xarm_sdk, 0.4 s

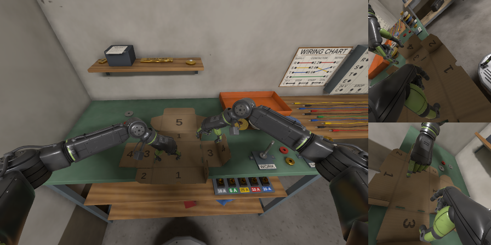R 515 -133 89, -1 0 -100, 38 93 -1, 45, tips 16 9 119, 14 93 124, 6 44 75, -10 40 66, -21 39 60. L 453 50 35, 1 2 -100, -4 100 2, 42, tips 16 -8 120, 15 -86 122, 6 -44 74, -10 -40 66, -21 -39 60. Base. Camera 107 -5 594, 72 -3 -69, -5 -100 0
right.set_servo_cartesian([515.2, -133.2, 88.6, -179.5, -0.7, 157.8])
right.set_gripper_position(394)
right.move_thumb(15.7, 8.9, 119.3)
right.move_index(14.3, 93.4, 123.8)
right.move_middle(6.0, 43.5, 74.6)
right.move_ring(-10.0, 40.4, 66.2)
right.move_little(-21.5, 39.4, 59.8)
left.set_servo_cartesian([453.5, 49.9, 35.0, 178.8, 0.4, -178.0])
left.set_gripper_position(376)
left.move_thumb(16.0, -7.6, 120.3)
left.move_index(15.2, -86.2, 122.2)
left.move_middle(6.1, -43.8, 74.3)
left.move_ring(-9.9, -40.0, 66.1)
left.move_little(-21.4, -39.2, 59.9)
base.move(0.0, 0.0, 0.0)

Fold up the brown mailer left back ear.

right.set_servo_cartesian([526.9, -103.2, 79.5, -179.4, -0.8, 164.4])
right.set_gripper_position(624)
right.move_thumb(15.4, -12.1, 122.9)
right.move_index(14.9, 105.5, 123.6)
right.move_middle(6.0, 43.6, 74.7)
right.move_ring(-10.1, 40.7, 66.3)
right.move_little(-21.0, 39.6, 59.5)
left.set_servo_cartesian([486.2, 84.7, 65.6, 180.8, 0.6, -172.5])
left.set_gripper_position(171)
left.move_thumb(17.4, -24.5, 106.6)
left.move_index(17.1, -68.3, 107.4)
left.move_middle(6.4, -43.6, 74.9)
left.move_ring(-10.0, -40.1, 66.1)
left.move_little(-20.8, -38.8, 60.2)
base.move(0.0, 0.2, 0.0)
